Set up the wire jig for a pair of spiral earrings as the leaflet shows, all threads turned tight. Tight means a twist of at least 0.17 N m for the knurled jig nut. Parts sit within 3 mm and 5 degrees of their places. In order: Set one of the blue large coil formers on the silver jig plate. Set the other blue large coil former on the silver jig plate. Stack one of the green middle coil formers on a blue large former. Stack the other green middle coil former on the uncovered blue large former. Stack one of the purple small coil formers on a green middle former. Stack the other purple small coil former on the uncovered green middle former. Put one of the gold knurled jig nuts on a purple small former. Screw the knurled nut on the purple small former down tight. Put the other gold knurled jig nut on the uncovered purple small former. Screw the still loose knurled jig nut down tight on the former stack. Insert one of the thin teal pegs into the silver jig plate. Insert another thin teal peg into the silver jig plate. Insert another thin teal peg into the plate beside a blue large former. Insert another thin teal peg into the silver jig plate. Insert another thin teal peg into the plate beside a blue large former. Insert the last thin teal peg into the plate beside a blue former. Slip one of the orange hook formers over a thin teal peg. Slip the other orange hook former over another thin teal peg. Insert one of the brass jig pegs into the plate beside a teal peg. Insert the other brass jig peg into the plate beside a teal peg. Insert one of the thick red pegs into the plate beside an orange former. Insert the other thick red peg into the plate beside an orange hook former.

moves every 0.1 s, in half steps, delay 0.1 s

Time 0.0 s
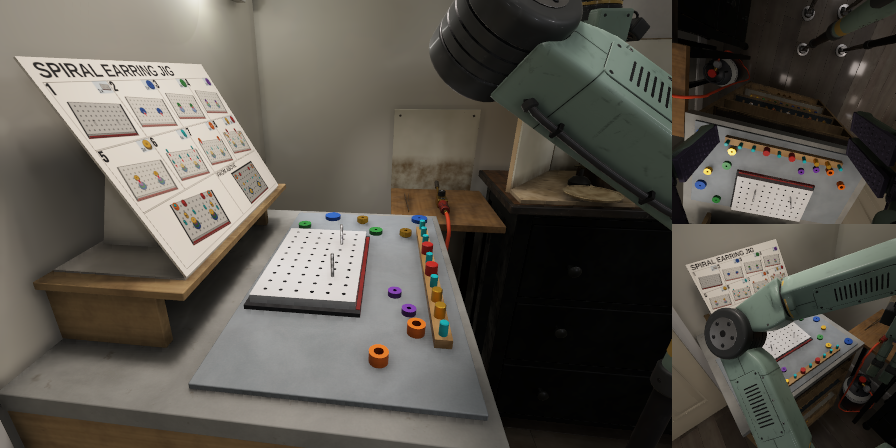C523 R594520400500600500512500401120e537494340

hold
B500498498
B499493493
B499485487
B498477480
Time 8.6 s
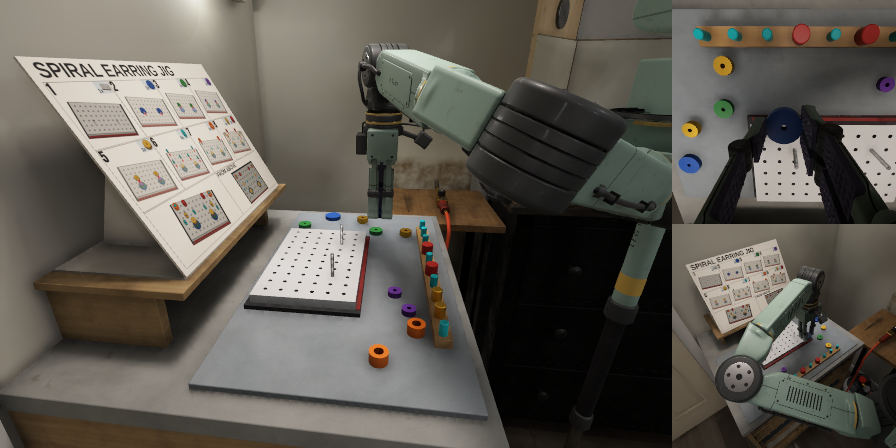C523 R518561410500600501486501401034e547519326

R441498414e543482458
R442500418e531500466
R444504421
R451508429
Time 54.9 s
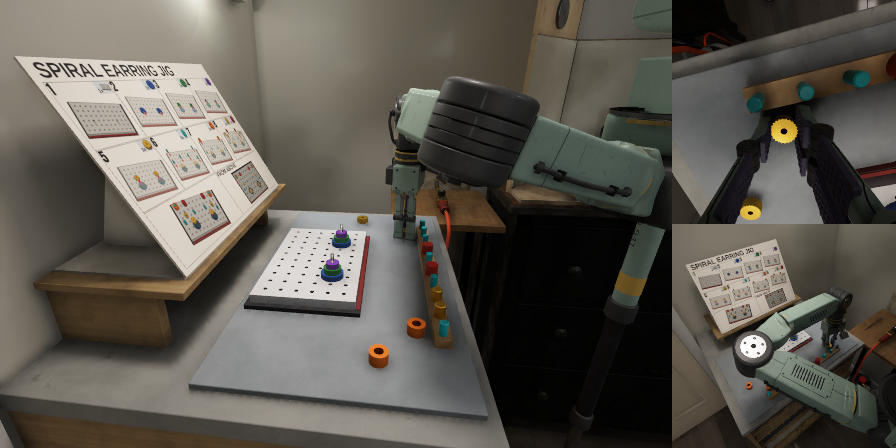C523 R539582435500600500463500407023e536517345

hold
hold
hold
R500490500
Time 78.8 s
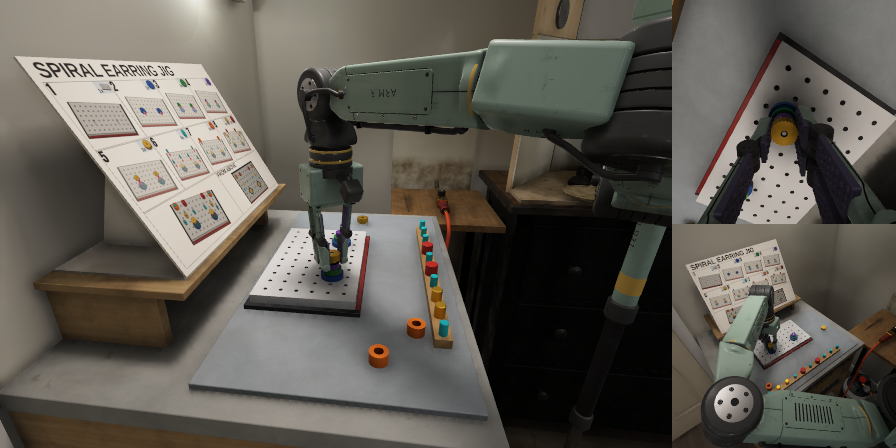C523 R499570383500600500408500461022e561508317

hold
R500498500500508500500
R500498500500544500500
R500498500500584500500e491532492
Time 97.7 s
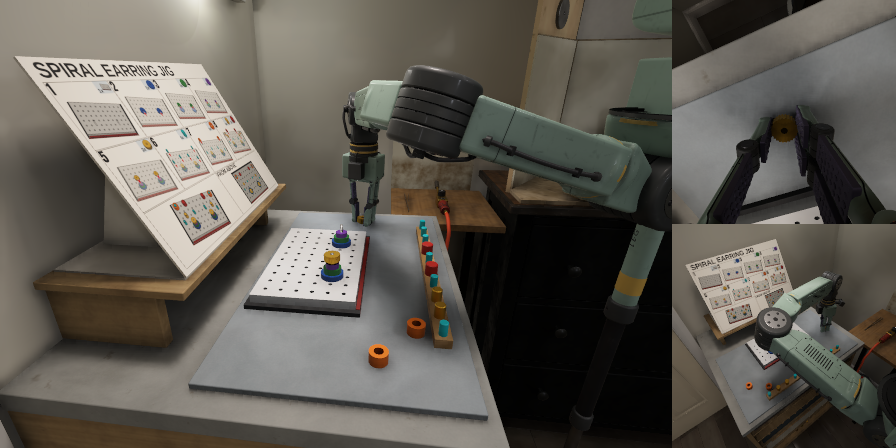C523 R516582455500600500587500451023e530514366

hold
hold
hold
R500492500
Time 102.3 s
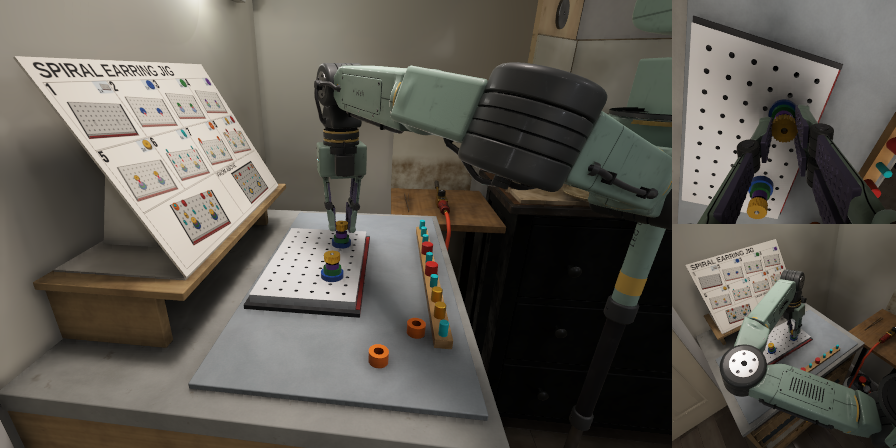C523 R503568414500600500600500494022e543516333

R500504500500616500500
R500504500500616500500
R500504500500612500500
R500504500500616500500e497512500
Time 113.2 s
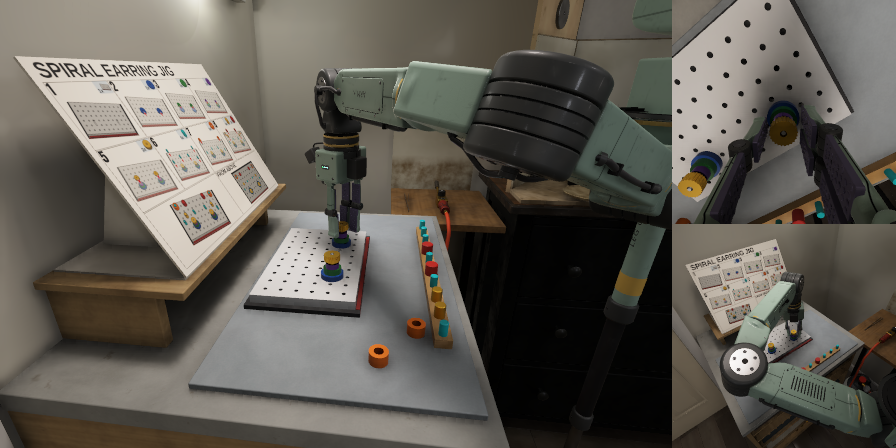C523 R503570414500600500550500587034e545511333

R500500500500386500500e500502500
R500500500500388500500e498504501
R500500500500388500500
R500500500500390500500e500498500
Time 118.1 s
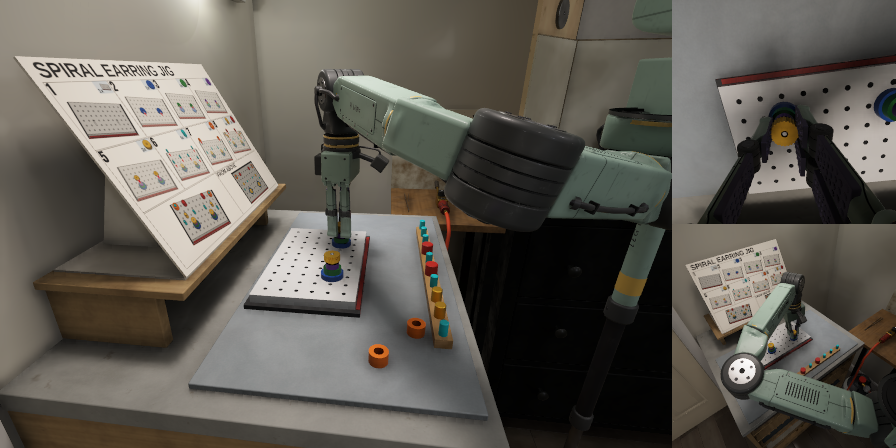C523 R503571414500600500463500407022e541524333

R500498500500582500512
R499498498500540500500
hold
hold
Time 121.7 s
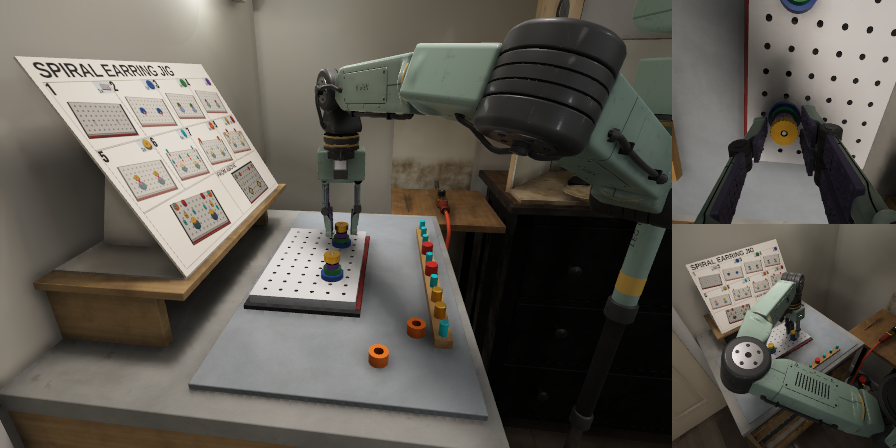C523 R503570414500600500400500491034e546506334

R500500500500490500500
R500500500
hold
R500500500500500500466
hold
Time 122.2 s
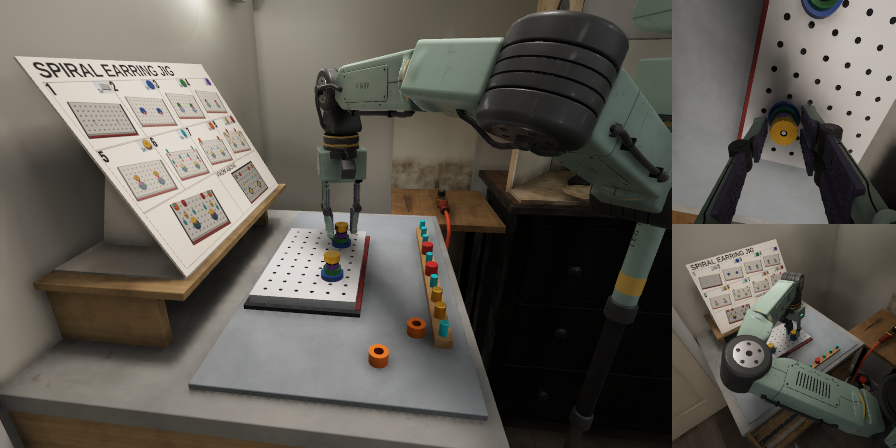C523 R503570414500600500401500487034e547506334

hold
hold
hold
hold
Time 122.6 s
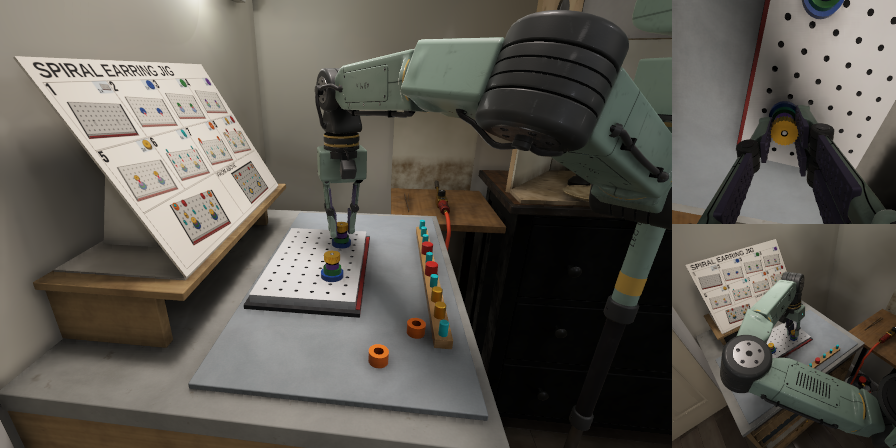C523 R503570414500600500401500486023e547506334

hold
hold
R500500500500524500500
R500500500500566500500
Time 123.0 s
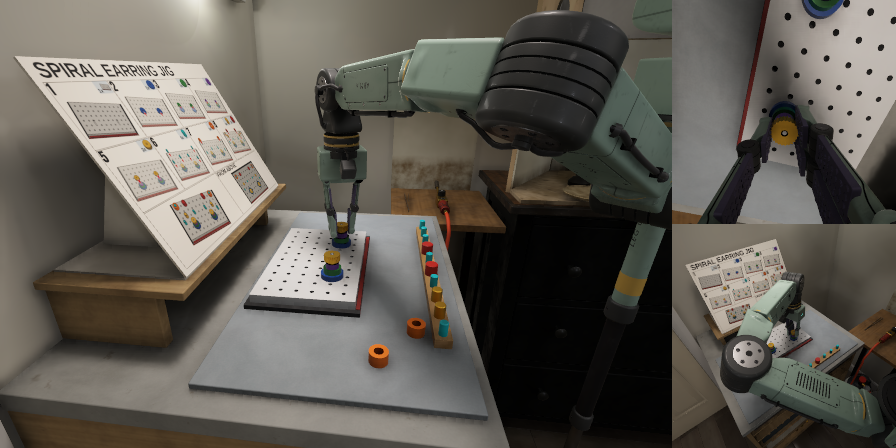C523 R503570414500600500401500488022e546506334

R500500500500598500500
R500500500500608500500
R500500500500610500500
R500500500500612500500e486538499
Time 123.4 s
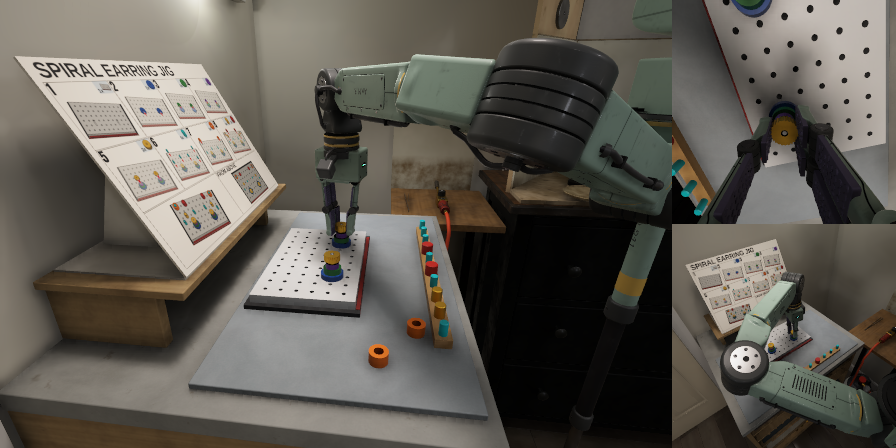C523 R503570414500600500412500547022e545511333

R500500500500612500500
R500500500500614500500
R500500500500614500500
R500500500500612500500
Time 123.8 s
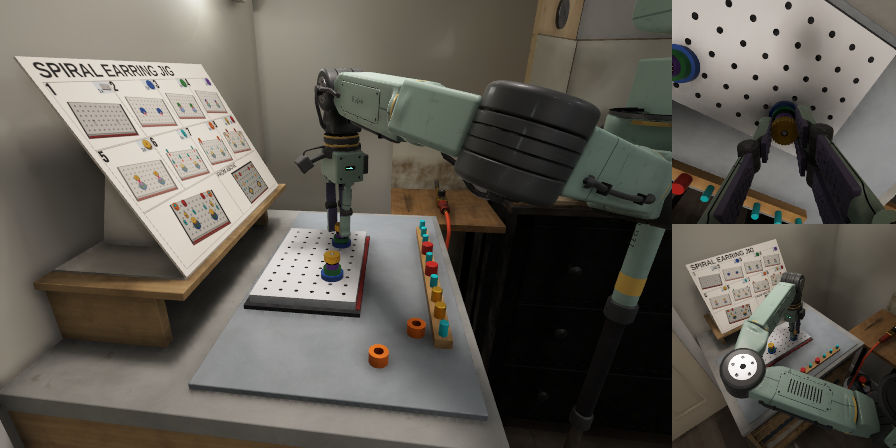C523 R503570413500600500476500597022e542519333

R500500500500614500500
R500500500500614500500
R500500500500612500500e497506503
R501500502500612500500e502496499
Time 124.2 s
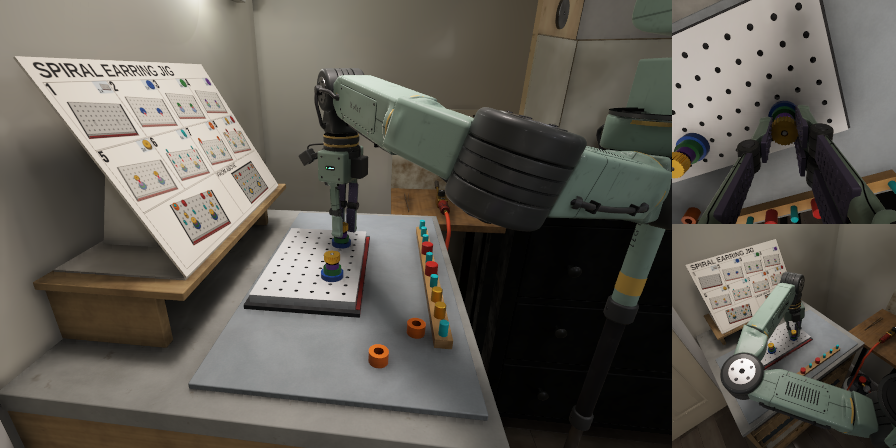C523 R503570413500600500563500577022e541524333

R501500502500614500500
R501500502500612500500e498504501
R500500500500612500500e501492502
R500500500500614500500
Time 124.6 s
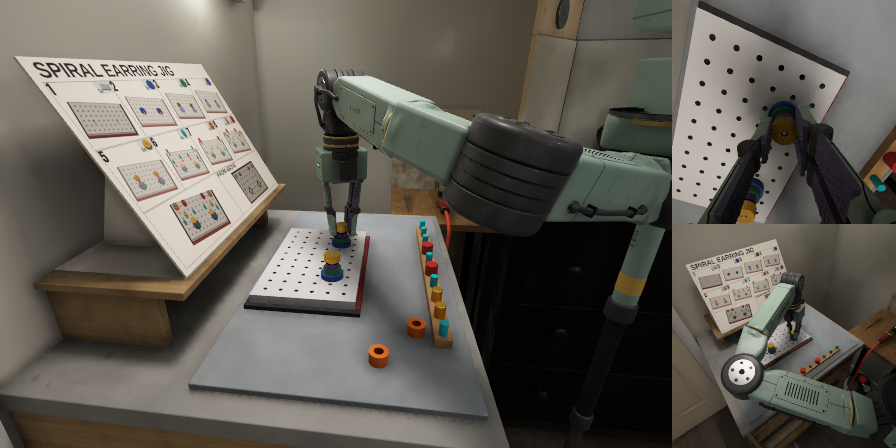C523 R503570414500600500599500516022e541524333

R500500500500614500500
R501500502500616500500e502496499
R502500499500612500500e504486499
R502500499500612500500
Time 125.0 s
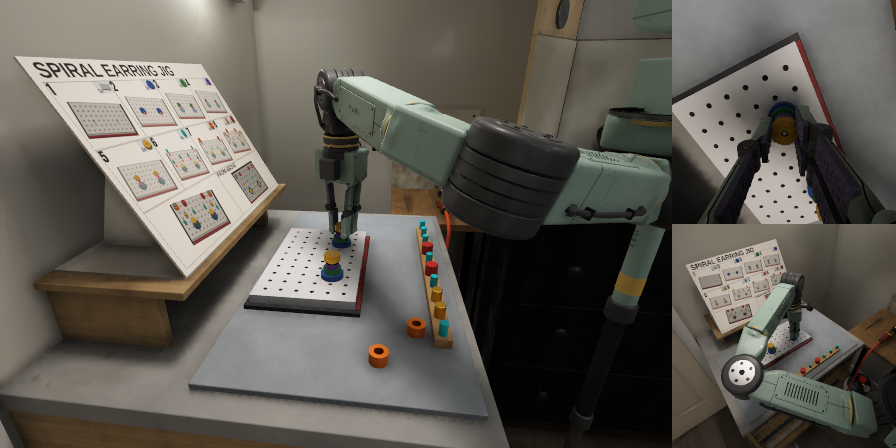C523 R503570414500600500577500436022e541524333

R502500499500612500500e498504501
R502500499500616500500e501492502
R502500499500614500500
R502498499500612500500
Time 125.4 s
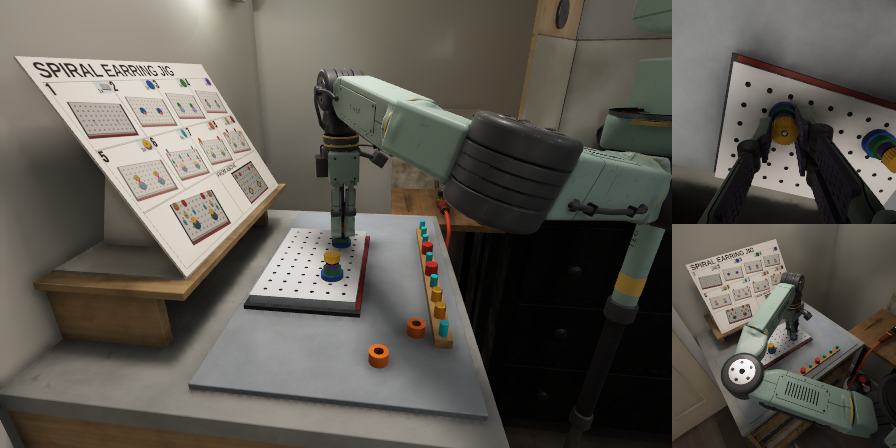C523 R503571414500600500494500400022e541524333

R500498500500610500500
R500498500500602500500
R500498500500574500512
R499498498500538500500
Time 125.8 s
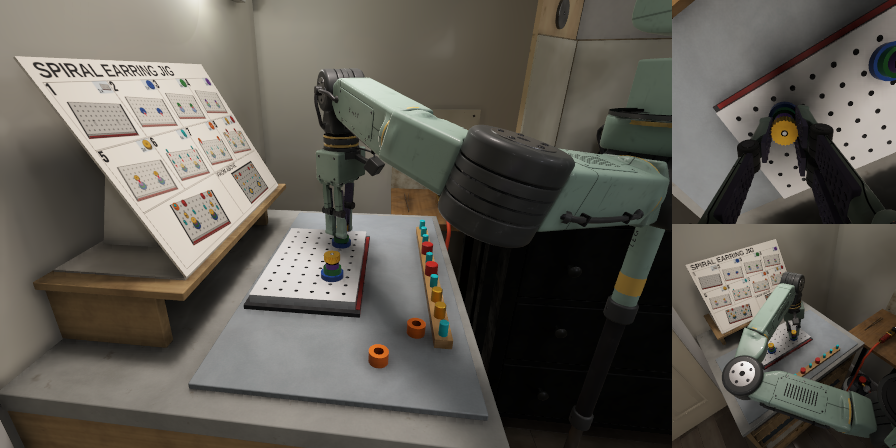C523 R503571414500600500427500432022e539529333

hold
hold
R501502502
hold
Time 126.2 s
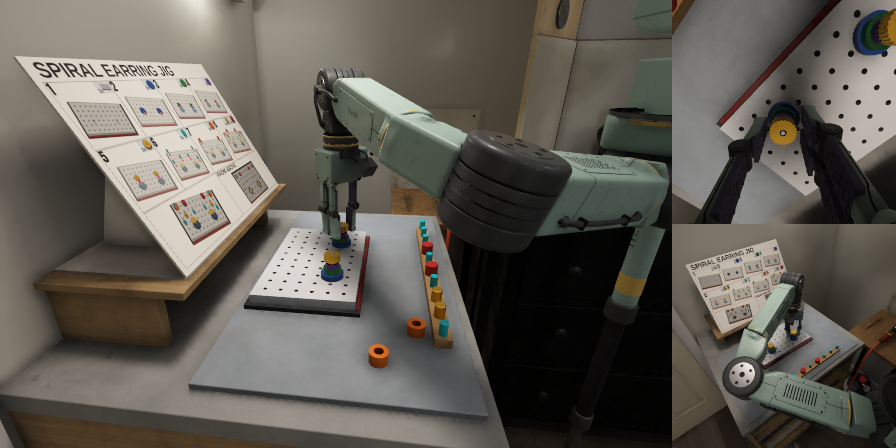C523 R503570413500600500420500440034e539529333

R500500500500476500500
R500500500500434500500
R500500500500402500500
R500500500500390500500
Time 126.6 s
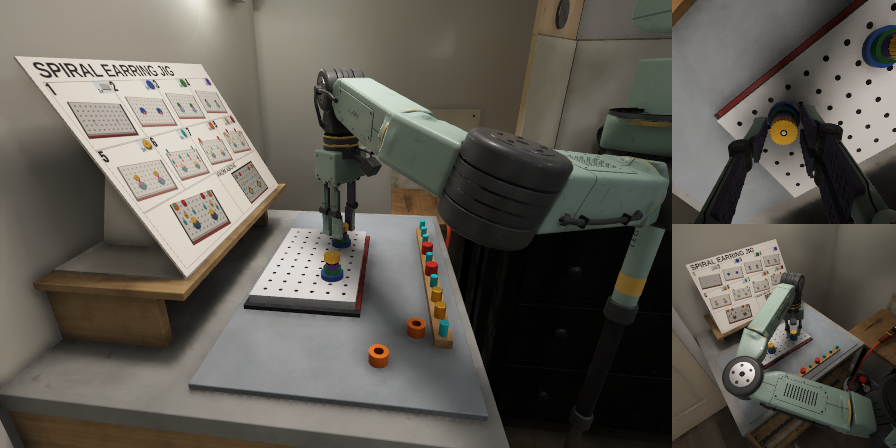C523 R503570414500600500444500417034e540526333

R500500500500390500500
R500500500500386500500
R500500500500386500500
R499498498500388500500
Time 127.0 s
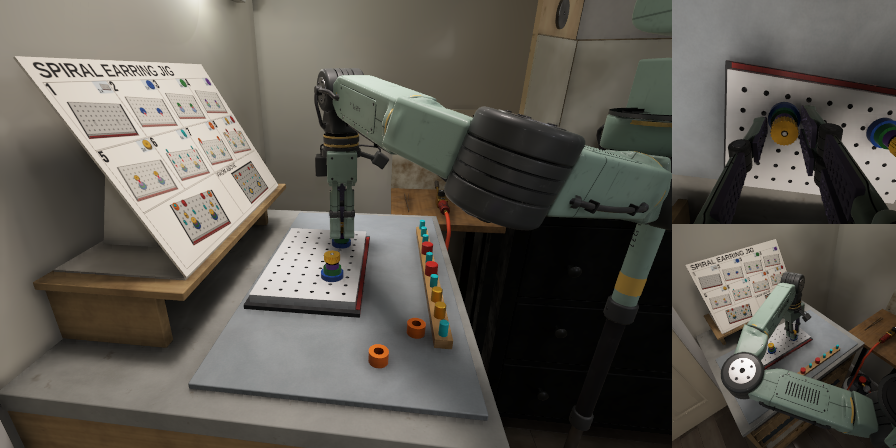C523 R503571414500600500523500403034e541521333

R500498500500388500500
R500500500500390500500
R500500500500386500500
R502500499500388500500e514462501
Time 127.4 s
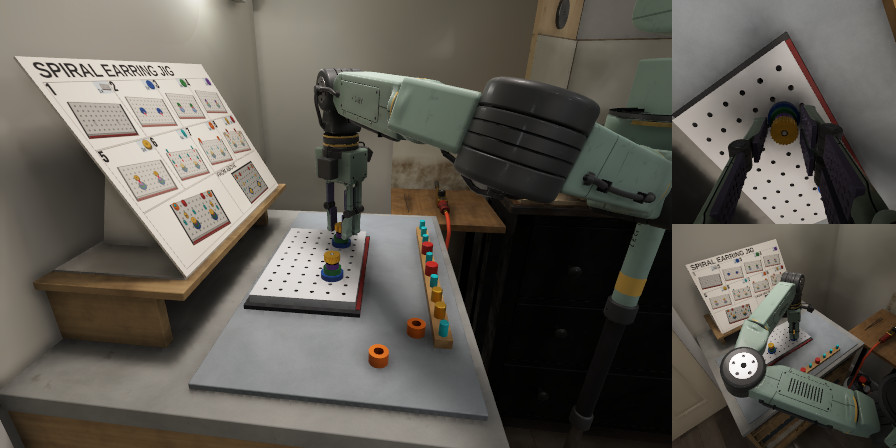C523 R503570414500600500587500452034e543515333

R500500500501388502500e507484499
R500500500500386500500e502498499
R500500500500390500500
R500500500500388500500e500500500
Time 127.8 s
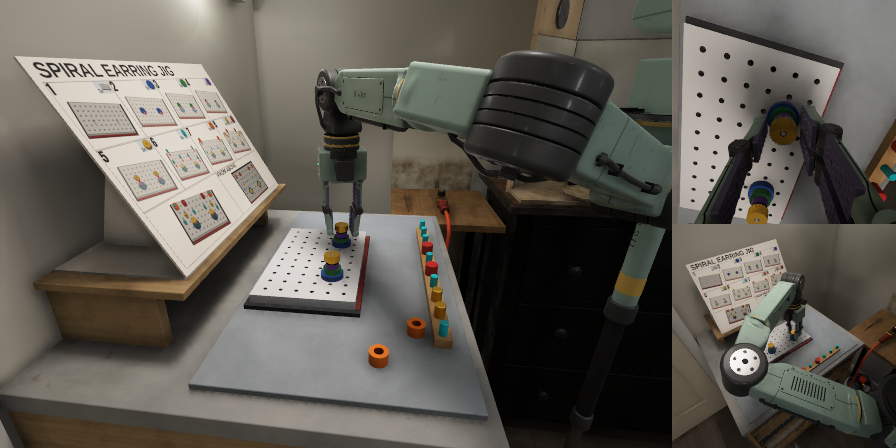C523 R503570414500600500597500523034e544512333

R500500500500386500500e499504498
R500500500500386500500e496510498
R500498500500386500500e500500500
R500500500500388500500e504490502
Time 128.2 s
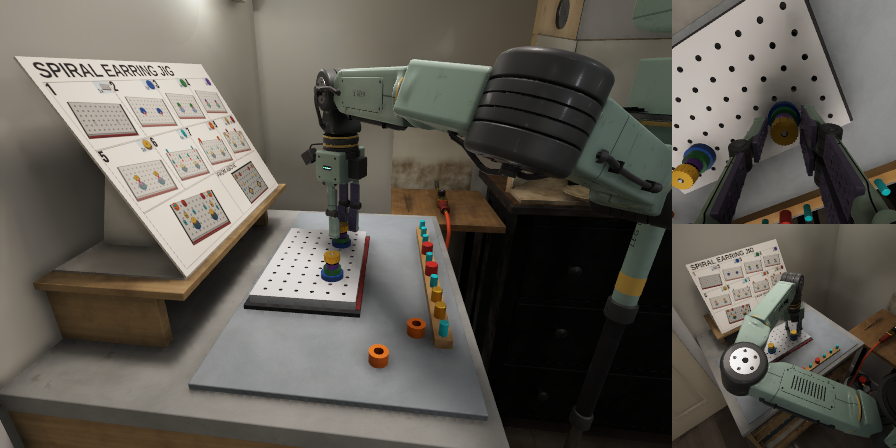C523 R503570414500600500540500592034e544512333

R499500498500386500500e500502500
R500500500500386500500
R500502500500388500500e497506500
R500500500500388500500e497506500
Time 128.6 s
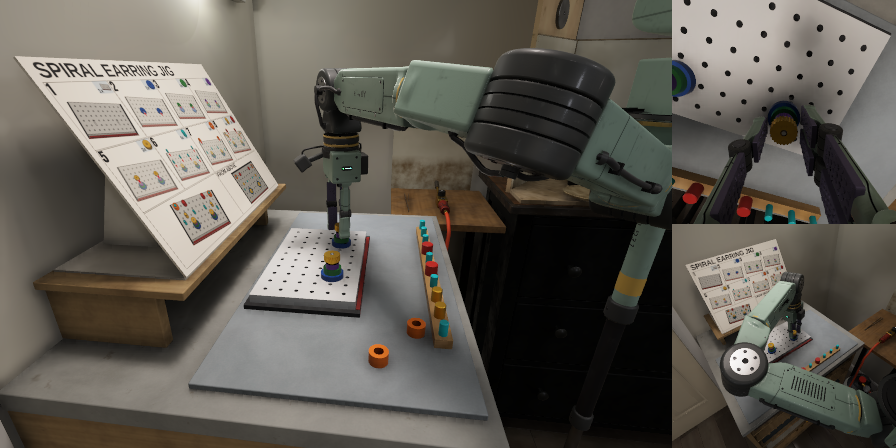C523 R503570414500600500468500595034e545511333

R500500500500386500500e501494502
R500500500500388500500e500500500
R500500500500392500500e500500500
R500500500500394500500
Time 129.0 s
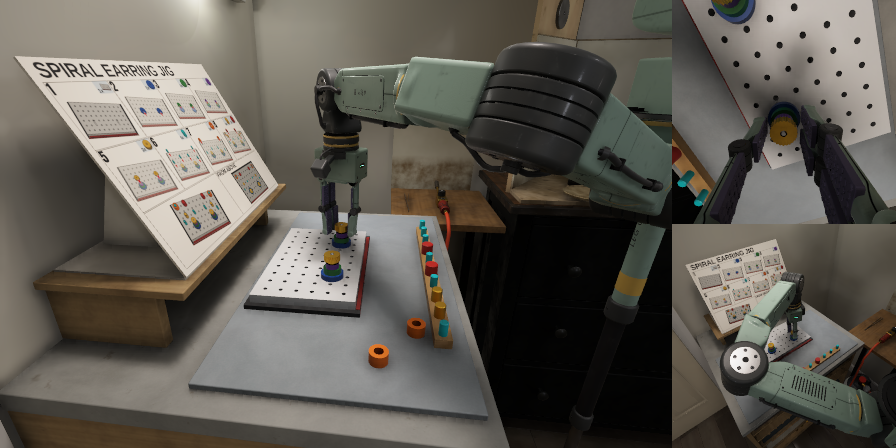C523 R503570414500600500405500530034e545512333

R500498500500422500500
R503500500500462500500
hold
hold
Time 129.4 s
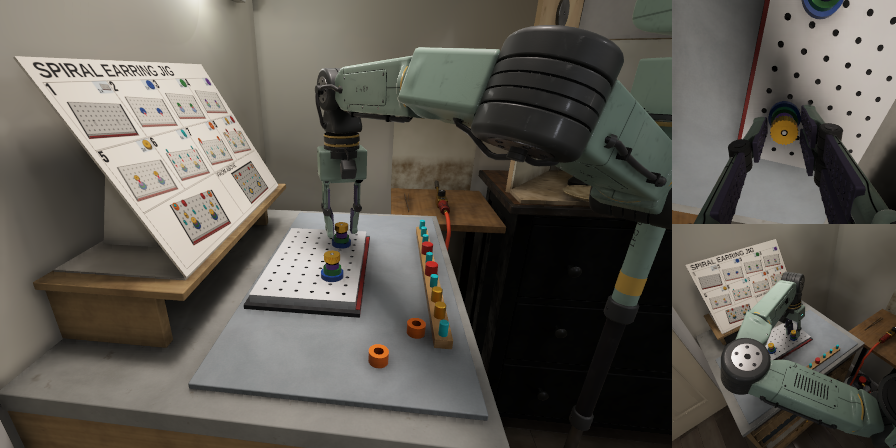C523 R503570414500600500401500486034e546508334

R498498501500500500500
hold
R500500500500500500466
hold
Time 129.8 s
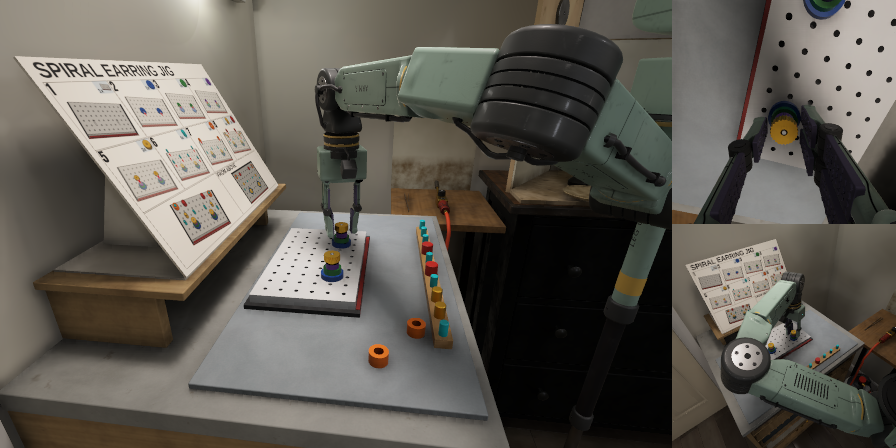C523 R503570414500600500401500485033e546508334

hold
hold
hold
hold
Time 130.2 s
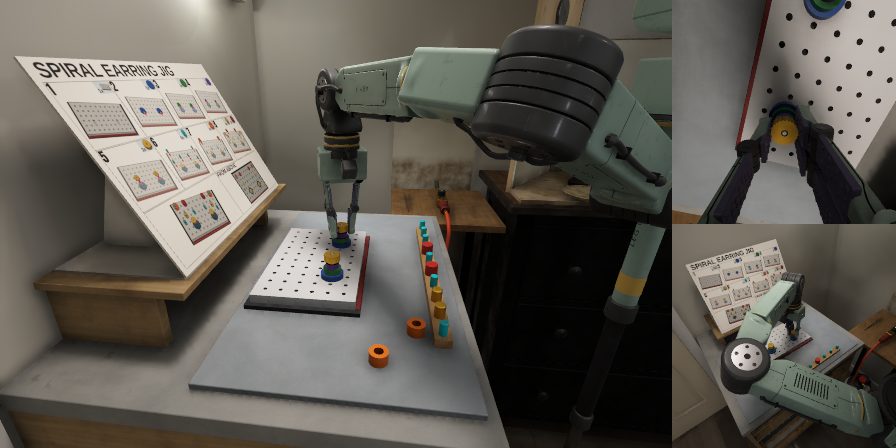C523 R503570414500600500401500485023e546508334

hold
hold
R500500500500522500500
R500500500500562500500
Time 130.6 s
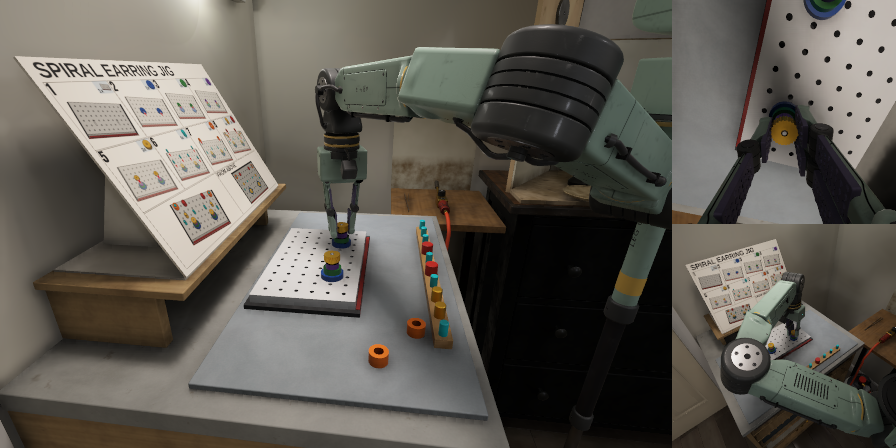C523 R503570414500600500400500491022e546509334

R500500500500596500500e488536495
R500500500500608500500
R500500500500610500500
R500500500500612500500
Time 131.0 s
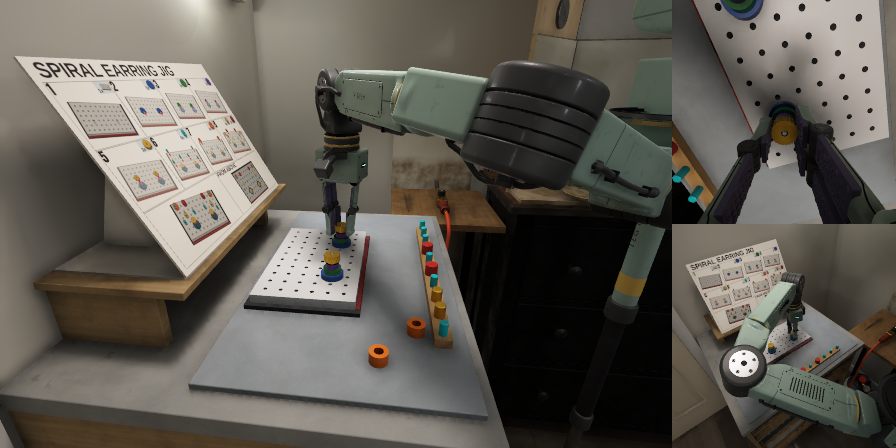C523 R503570414500600500422500562022e543516333

R500500500500612500500
R500500500500612500500
R500500500500612500500e490532501
R500500500500614500500
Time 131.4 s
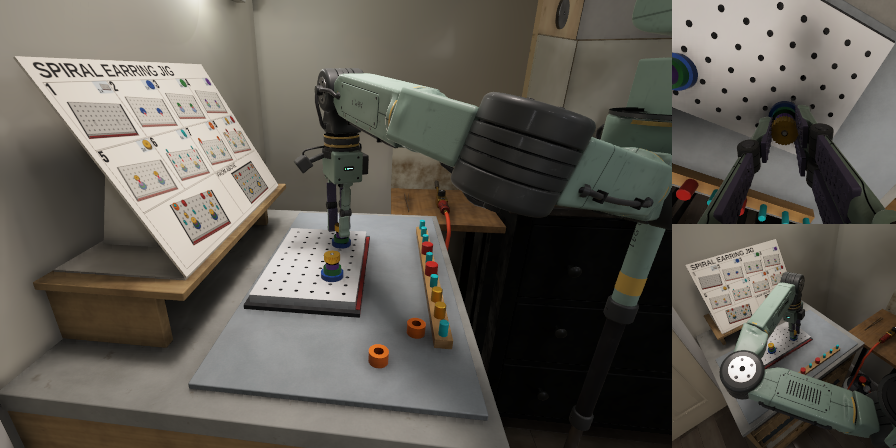C523 R503570413500600500483500599022e542520332

R500500500500612500500
R501500502500614500500e500496503
R501500502500612500500
R500500500500610500500
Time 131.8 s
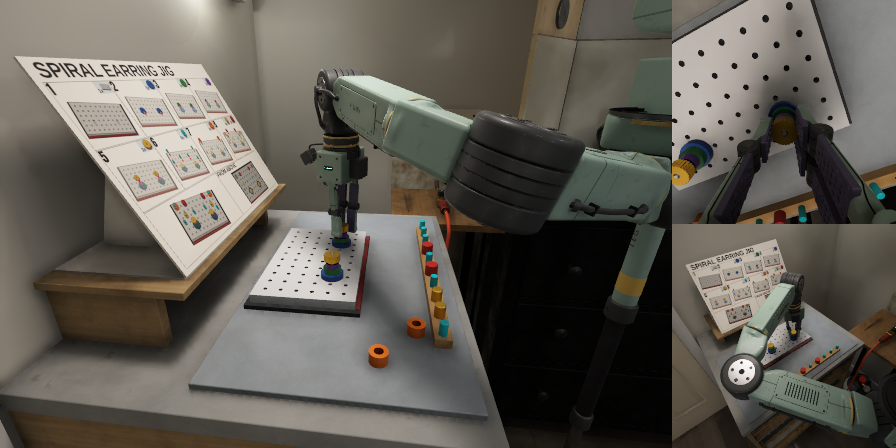C523 R503570414500600500569500572022e541524333

R500500500500612500500e500494503
R500500500500614500500e503486500
R500498500500612500500
R500498500500612500500
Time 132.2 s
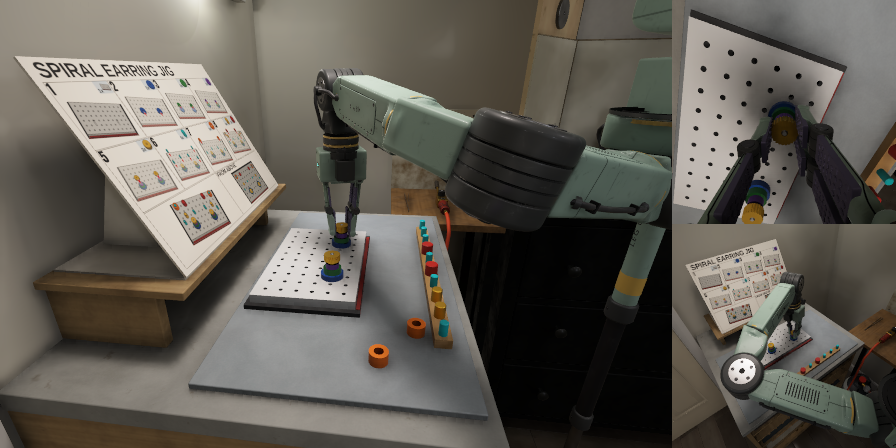C523 R503571414500600500600500507022e541523333

R501498502500612500500e501492502
R502498499500614500500
R502498499500612500500
R502498499500614500500e503494497
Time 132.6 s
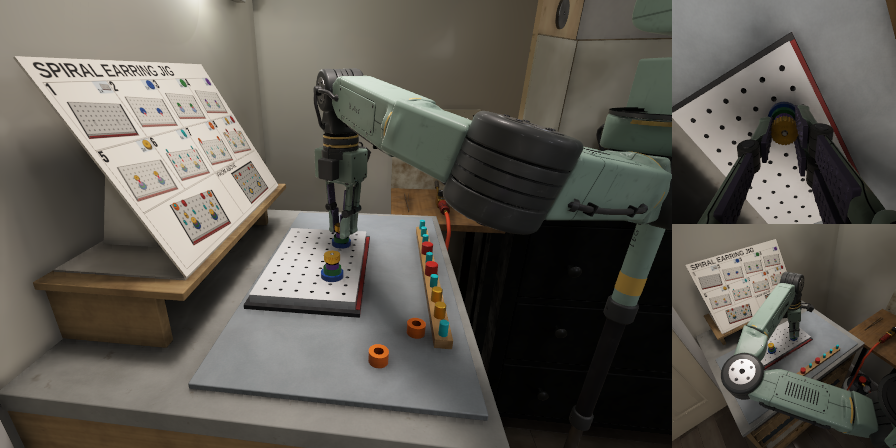C523 R503571414500600500565500424022e540525333

R502498499500608500500e504484499
R500498500500600500500
R500498500500586500500
R500498500500580500500e499510498
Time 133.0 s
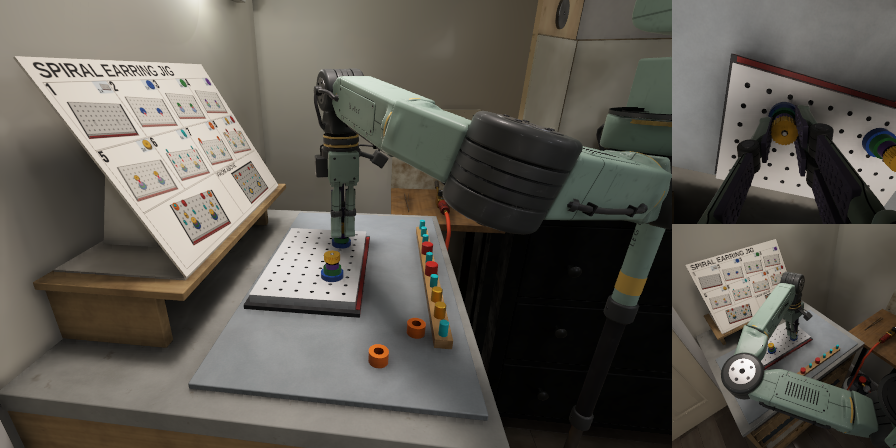C523 R503571414500600500505500400022e541524333

R500498500500568500500e506484498
R500498500500554500500
R500498500500536500500e503492497
R500498500500518500500
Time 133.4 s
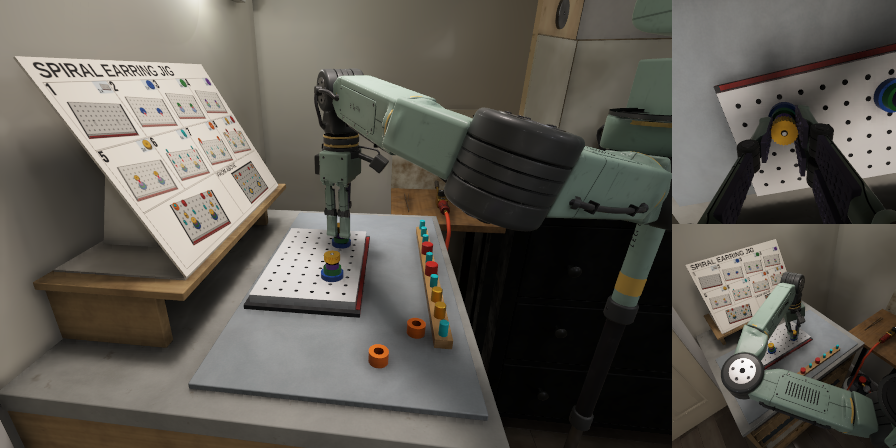C523 R503571414500600500461500408022e541523333

hold
hold
hold
hold
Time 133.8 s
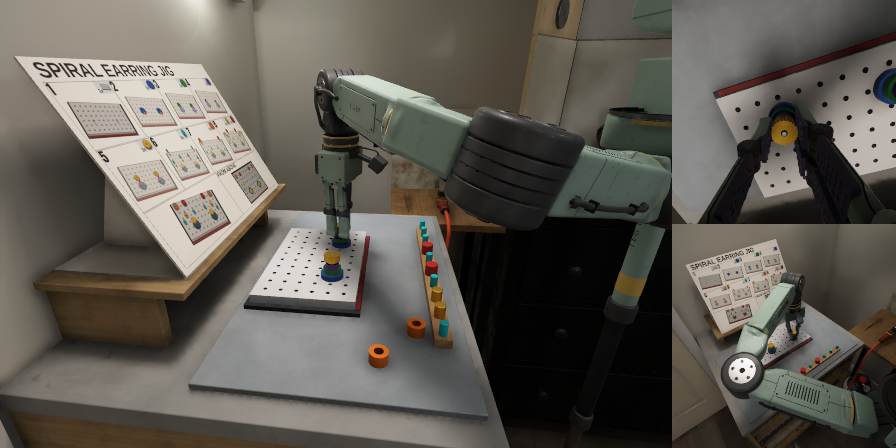C523 R503571414500600500457500410022e541523333

hold
R499496498
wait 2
R500496500500516500500
R500496500500530500500
R500496500500524500500
hold
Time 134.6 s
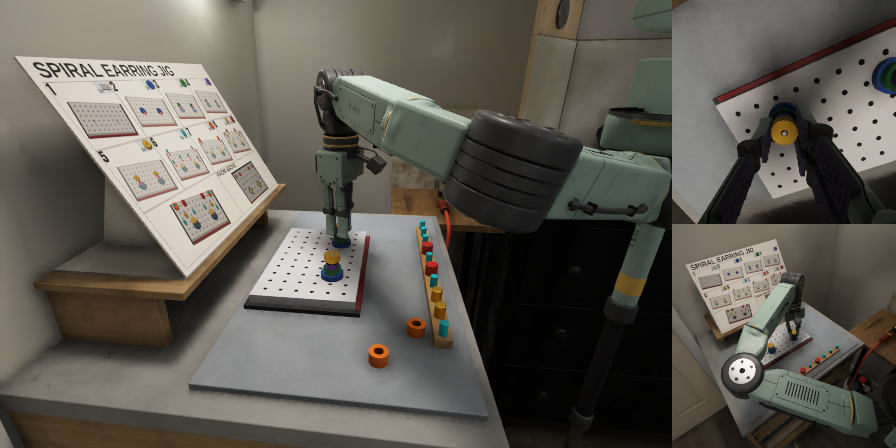C523 R503570414500600500445500416022e541524333

hold
R499498498501502502512
hold
hold
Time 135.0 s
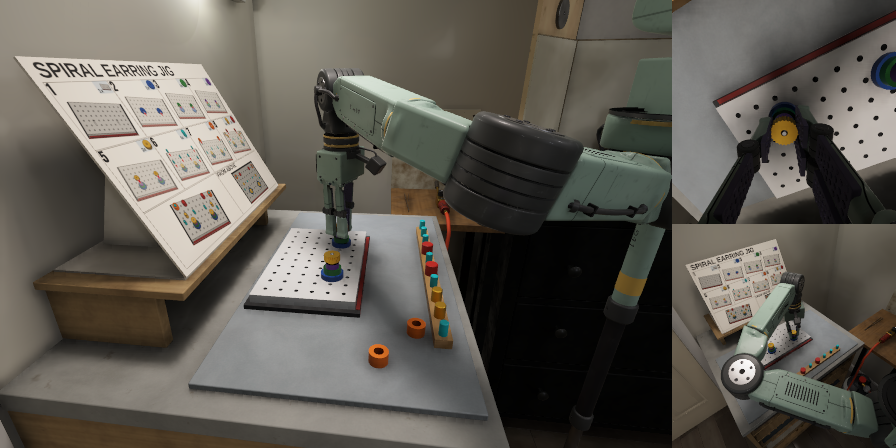C523 R503570414500600500445500417024e541524333

hold
R501498502
R501488502
R500476500
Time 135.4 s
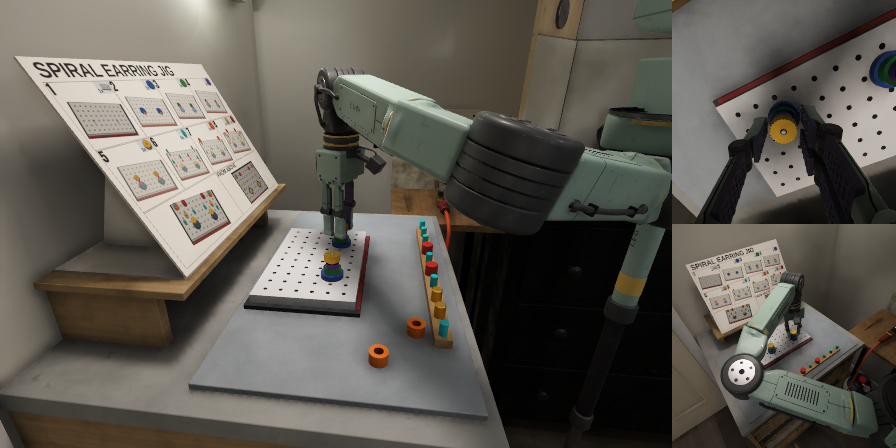C523 R503570414500600500444500417034e541524333

R502464499
R506456498500498500485
R531462487499492498500
R560476475499486498500
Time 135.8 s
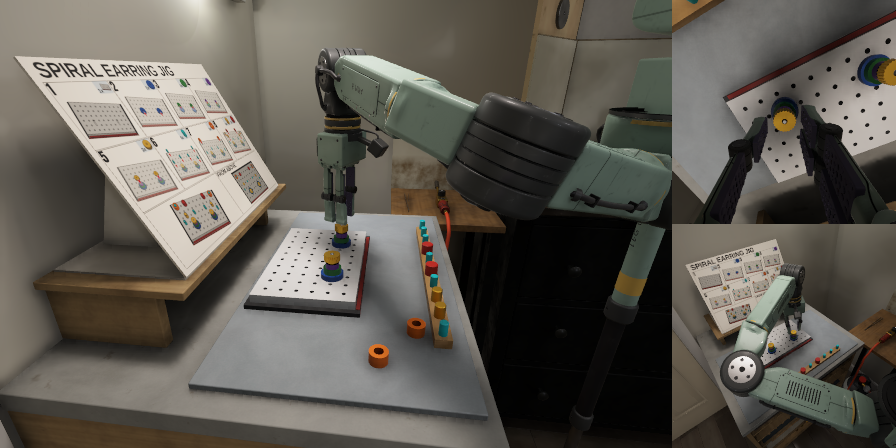C523 R504562413500600500445500416033e541521333

R579488467500480500500
R587496466500478500500
R588506465500476500500
R590514464499476498500e551494449
